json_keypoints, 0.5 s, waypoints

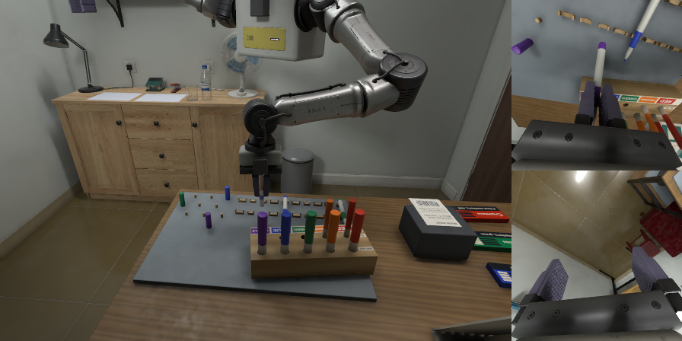R 566 -313 1305, 0 0 -100, 0 100 0, 94. L 482 376 915, 4 8 -100, -70 72 3, 11. Camera 911 791 1279, -62 -63 -47, -71 70 0
{"right": {"points": [565.4, -312.6, 1425.4, 565.5, -369.6, 1305.5, 565.5, -255.6, 1305.4]}, "left": {"points": [476.8, 366.5, 1034.4, 470.7, 387.2, 915.4, 492.4, 364.9, 914.4]}}

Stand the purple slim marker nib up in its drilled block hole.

{"right": {"points": [565.2, -312.5, 1425.4, 565.4, -369.6, 1305.4, 565.2, -255.6, 1305.4]}, "left": {"points": [477.2, 363.0, 1040.7, 518.2, 429.1, 948.3, 539.1, 409.8, 948.0]}}
